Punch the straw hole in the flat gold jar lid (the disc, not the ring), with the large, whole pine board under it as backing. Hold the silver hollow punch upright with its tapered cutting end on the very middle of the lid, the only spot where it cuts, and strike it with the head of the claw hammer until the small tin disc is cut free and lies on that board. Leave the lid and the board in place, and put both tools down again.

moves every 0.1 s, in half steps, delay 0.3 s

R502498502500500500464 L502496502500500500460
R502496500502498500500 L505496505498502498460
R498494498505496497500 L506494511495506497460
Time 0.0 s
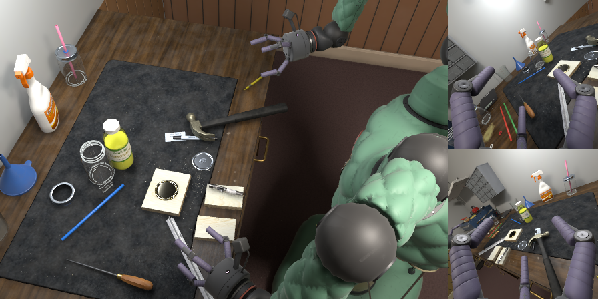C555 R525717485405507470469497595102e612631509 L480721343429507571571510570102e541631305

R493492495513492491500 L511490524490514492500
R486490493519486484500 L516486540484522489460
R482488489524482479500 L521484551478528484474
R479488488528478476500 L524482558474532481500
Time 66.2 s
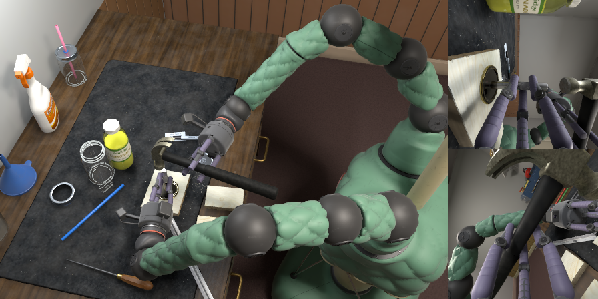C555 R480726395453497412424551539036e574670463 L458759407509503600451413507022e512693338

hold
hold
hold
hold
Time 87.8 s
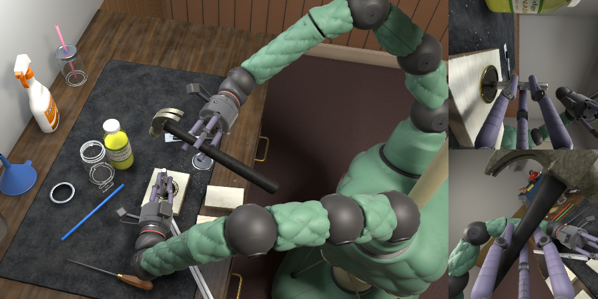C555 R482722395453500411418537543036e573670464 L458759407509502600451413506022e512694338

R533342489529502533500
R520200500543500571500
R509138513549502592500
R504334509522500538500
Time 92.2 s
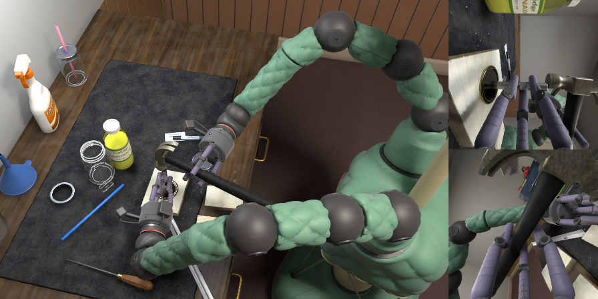C555 R482736395453498412421544542037e572672464 L458759407509502600452413506022e512694338

hold
hold
hold
hold
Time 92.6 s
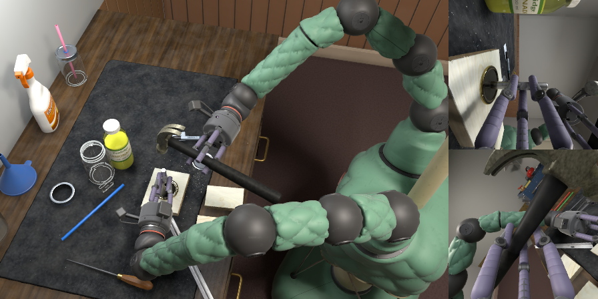C555 R484718395453500412417533545036e580663463 L457759407509502600451413506022e512693338

R504494499501500504500 L506504501497500507500
L510504500499500515500
L514504499500500520500
R502494502 L514504499500500520500
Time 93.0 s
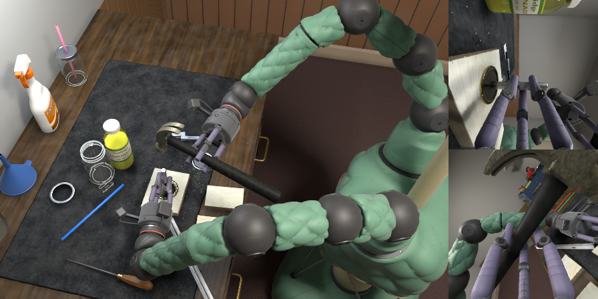C555 R484718395453500412417533544036e580663463 L458759407509502600452413506022e512693338

L506504501497500507500
L500504502496500493500
L495500503497500484500
R502494502501500504500 L494494501496500482500
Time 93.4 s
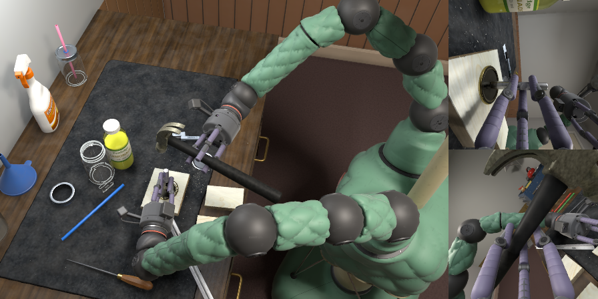C555 R484718394453499412416532544036e580663463 L459759407508502600460408505022e513692338

L496484503
L500474502
L502466502500500498500
R504494499 L504468499
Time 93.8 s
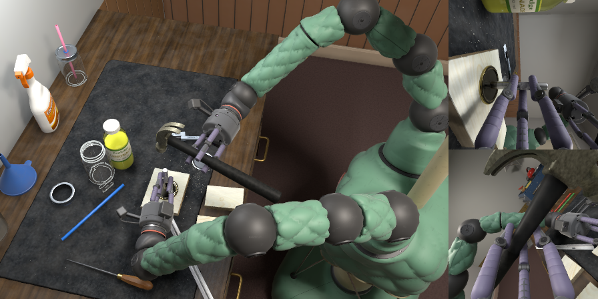C555 R484718395453499412416532544036e580663463 L458759407509503600453412506022e513692338

L502476500
hold
hold
hold
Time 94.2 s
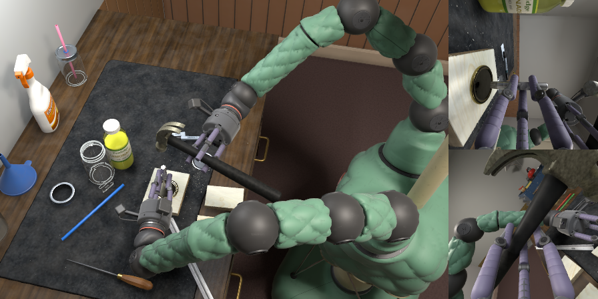C555 R484718395453499412416531544036e580663463 L458754407509503600452413507022e514689338

R503494516498502498500
R505492534493502493500
R504490562484506483500
R504486589477508476500
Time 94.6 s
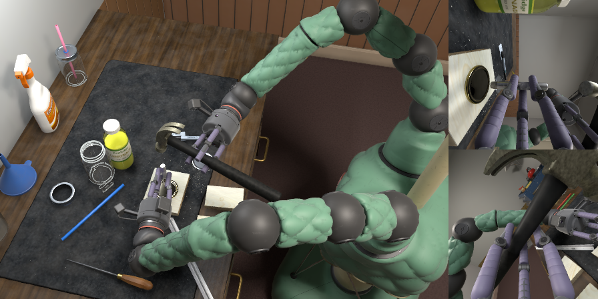C555 R484718395453499412416532544036e580663463 L458754407509503600452413507022e514689338

R503486607472508471500
R505486615469510469500
R503490618469510468500
R505492615467510468500
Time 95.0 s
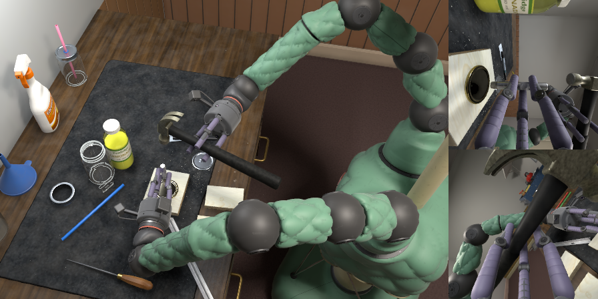C555 R484717407449495414423547543036e582663470 L458754407509503600452413507022e514689338

R502500612467510468500
R501506608467510468500
R501514604469510468500
R502518602469510468500
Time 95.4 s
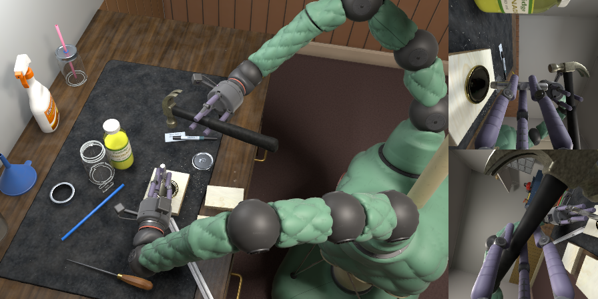C555 R484716426443490418437569536036e586664478 L458754407509503600452413507022e514689338

R502520600469510466500
R500520600467510466500
R500520600467510468500
R500520600469512468500
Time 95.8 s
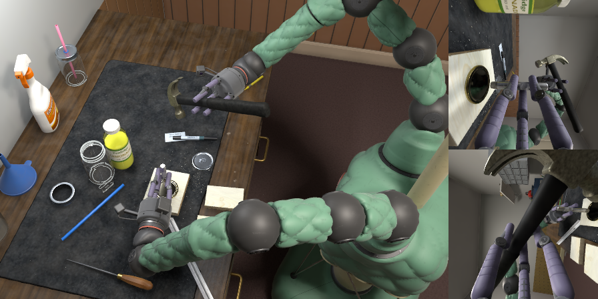C555 R484720443436488424455586524036e588667486 L458754407509503600452413507022e514689338

R500520600469512468500
R501520598469512468500
R501522596469510468500
R502522591469510468500
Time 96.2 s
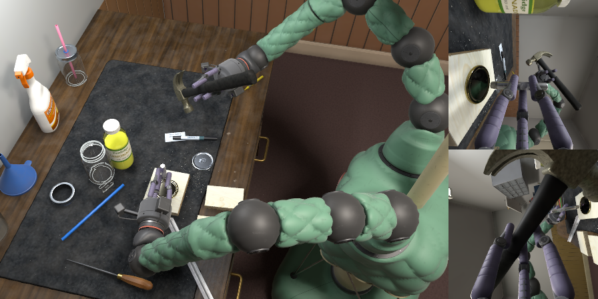C555 R484724459429488430474596509036e590670492 L458754407509503600452413507022e514689338

R503524587469510468500
R504524581467510466500
R503524577467512466500
R504526573469512466500
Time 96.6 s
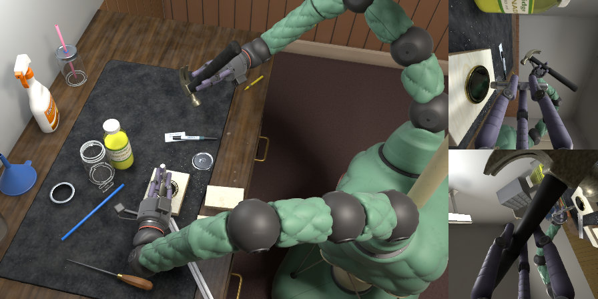C555 R484729474423490437494599492036e592673498 L458754407509503600452413507022e514689338

R504526573469510468500
R506528570469510468500
R504532562474510473500
R504538550479508478500
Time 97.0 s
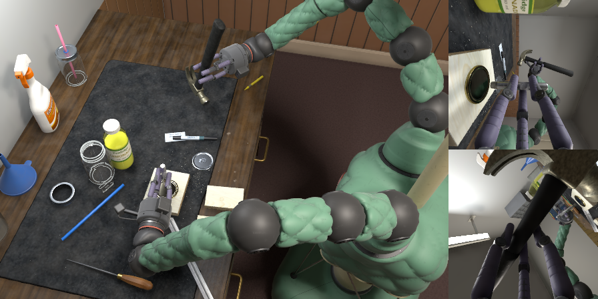C555 R484734487418495443513595473036e594675502 L458754407509503600452413507022e514689338

R502542532487506486500
R504548518492502491500
R504542507
R502534502498500498500
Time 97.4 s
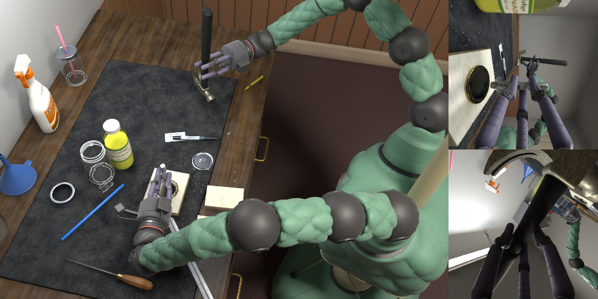C555 R484740495415499447525588460036e595679505 L458754407509503600452413507022e514689338

R502520502
R502512502
hold
hold
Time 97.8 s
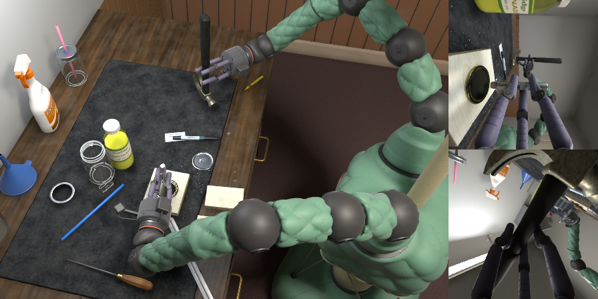C555 R484747496415500447526587458036e593683507 L458754407509503600452413507022e514689338

hold
R504502499
R504504499
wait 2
R504500497
R504498497502500500513
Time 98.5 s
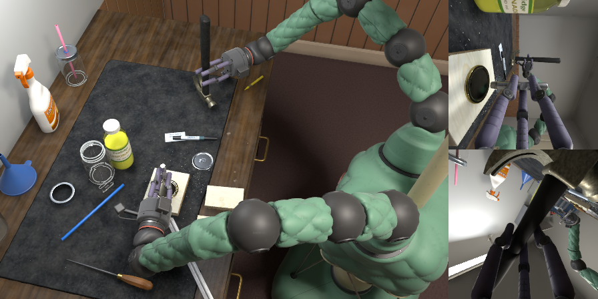C555 R484748497415499447526586457036e592684507 L458754407509503600452413507022e514689338

R504496497
hold
hold
hold
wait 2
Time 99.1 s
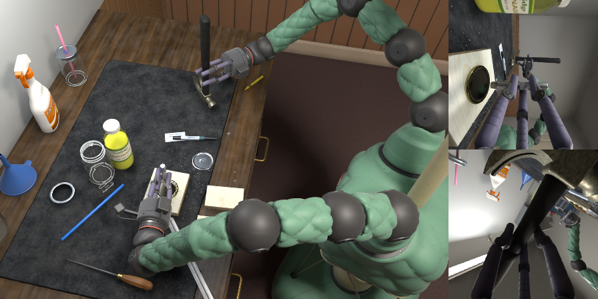C555 R484748496415500447526587457046e593684507 L458754407509503600452413507022e514689338

hold
hold
hold
R502498500
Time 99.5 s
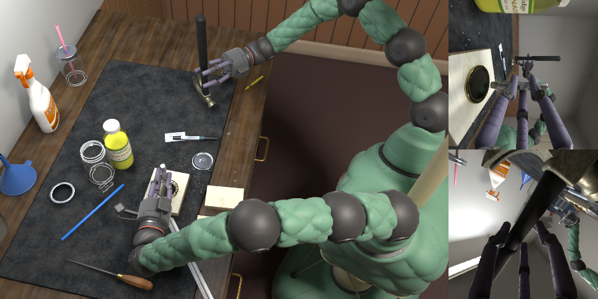C555 R484748496415500447526587458050e593684507 L458754407509503600452413507022e514689338

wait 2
R502496500500500500516
hold
R502492502
R502488502
R500482502
R500476502
R500462500
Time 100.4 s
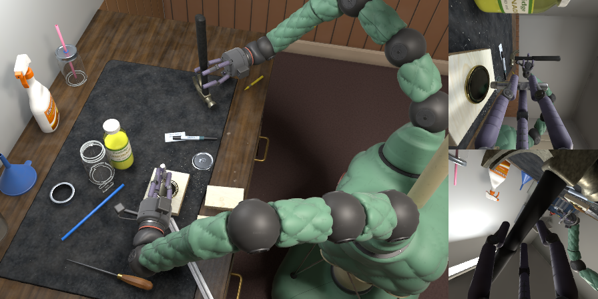C555 R484747496415500447526587458065e593683507 L458754407509503600452413507022e514689338

R500444500
R498424498
R497410496
R497402495
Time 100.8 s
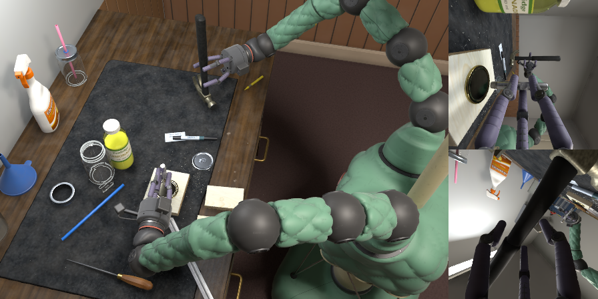C555 R484743497415500447526587458066e594680506 L458754407509503600452413507022e514689338

R497402496
R497402496
R497406496
R497422496
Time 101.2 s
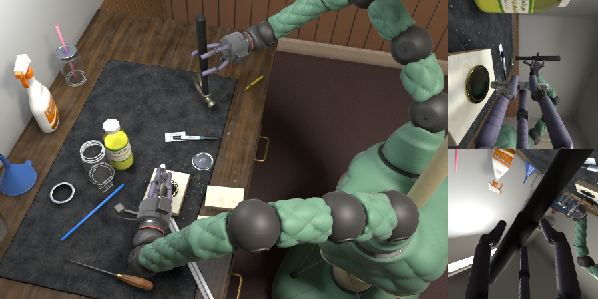C555 R483728496415500447526587458066e598672502 L458754407509503600452413507022e514689338

R500442498
R500466498
hold
hold
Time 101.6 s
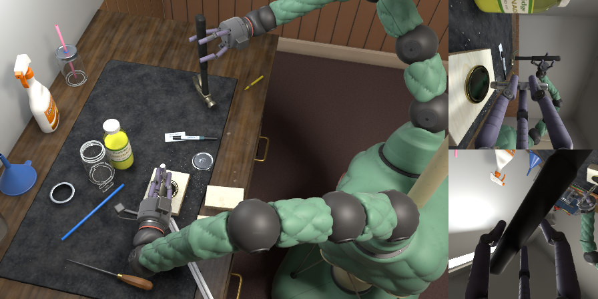C555 R482715495415500447527587458066e601666499 L458754407509503600452413507022e514689338

hold
R504496501
hold
hold
R504496499500500500460
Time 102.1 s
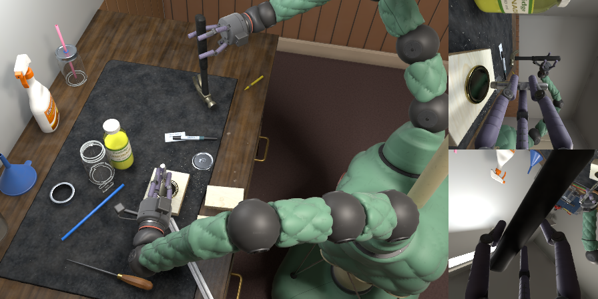C555 R482713495415500447526587458066e601665498 L458754407509503600452413507022e514689338

R502496500500500500460
R502496500500500500460
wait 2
R504498499500500500460
R504500499500500500460
R504500499500500500460
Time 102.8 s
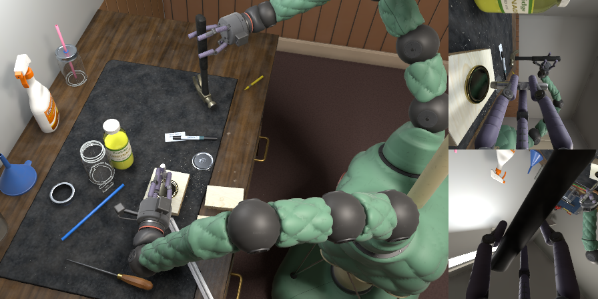C555 R482713495415500447526587458049e602665498 L458754407509503600452413507022e514689338

R502500500500500500460
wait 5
R504500501
hold
hold
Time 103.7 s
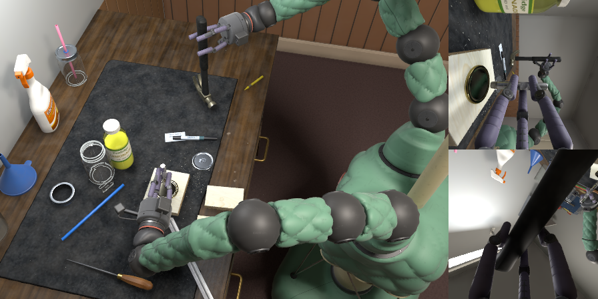C555 R482713495415500447526587457049e602665498 L458754407509503600452413507022e514689338

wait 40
R504494499
R504486497
R505472497
R509456494502500502500
R516450487507500505500
R521456473514500509500
R530474457521500514500
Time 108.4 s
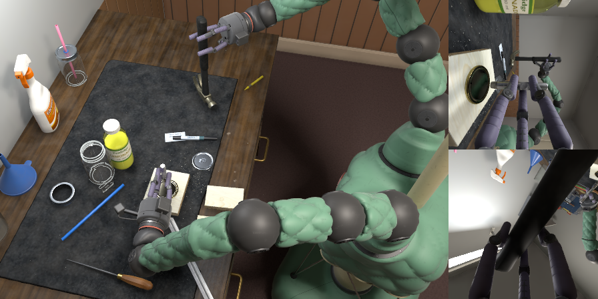C555 R482712495415501447527586457048e603663497 L457754407509503600452413507022e514689338

R536486444528500519500
R542494436533500522500
R543498432535498522500
R543498430537498521500
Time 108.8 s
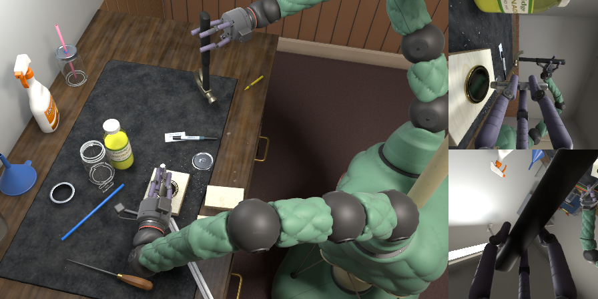C555 R485706490415500448522591465049e607658494 L458754407509503600452413507022e514689338

R543500430537498521500
R543504432537500523500
R544510434537500523500
R541520439537498523500
